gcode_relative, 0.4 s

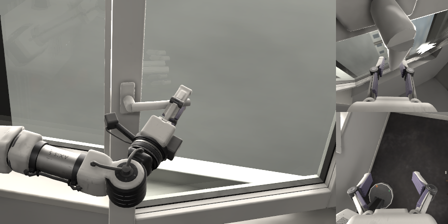R 592 -235 1393, 50 26 -82, 33 -94 -10, 96. L 763 357 1469, 29 90 32, 18 -38 91, 38. Camera 835 -479 1929, -10 86 -50, 98 16 7

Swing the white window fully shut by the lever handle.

T1 G91 G1 X-0.2 Y-0.7 Z0.0
T2 G91 G1 X0.7 Y2.5 Z1.8 A0.4 B0.2 C0.1 S0.0
